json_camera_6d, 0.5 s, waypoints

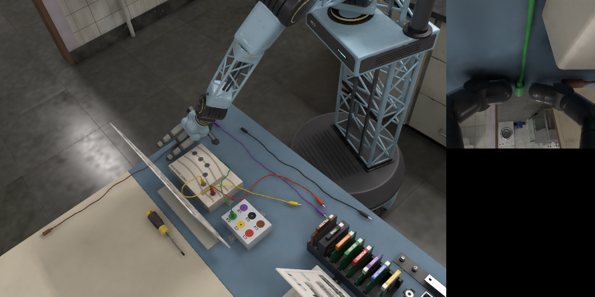R -133 -50 1563, -36 31 88, -71 52 -47, 18, tips 0 -21 157, 30 125 157, 0 19 160, -30 125 157. Base. Camera 1157, -13 -63 -77
{"arm": {"position": [-0.133, -0.050, 1.563], "rotation": [0.603, 0.797, -0.040, -0.713, 0.516, -0.474], "gripper": 0.018, "thumb": [0.000, -0.021, 0.157], "index": [0.030, 0.125, 0.157], "middle": [0.000, 0.019, 0.160], "ring": [-0.030, 0.125, 0.157]}, "base": [0.000, 0.000, 0.000]}

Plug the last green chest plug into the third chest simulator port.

{"arm": {"position": [-0.136, -0.050, 1.565], "rotation": [0.602, 0.797, -0.040, -0.713, 0.515, -0.476], "gripper": 0.003, "thumb": [0.000, -0.015, 0.158], "index": [0.030, 0.125, 0.157], "middle": [0.000, 0.011, 0.160], "ring": [-0.030, 0.124, 0.156]}, "base": [0.000, 0.000, 0.000]}
